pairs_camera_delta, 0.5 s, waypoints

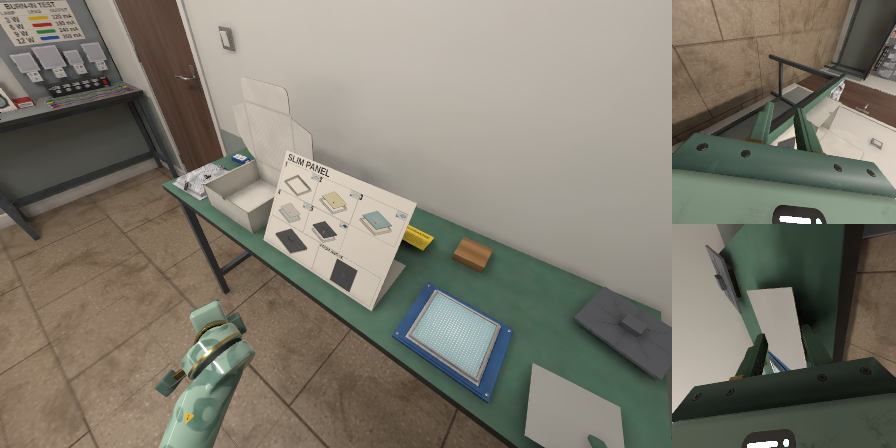R 429 397 462, 45 -5 89, -31 93 21, 48. L -245 199 558, -42 7 90, -37 -92 -10, 30. Base. Camera 646, 0 -74 -67

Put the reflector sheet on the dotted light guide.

R: position x=+1 y=+1 z=+3 | L: position x=+0 y=+0 z=+0 | base forward=+0 left=+0 turn_left=+0.0
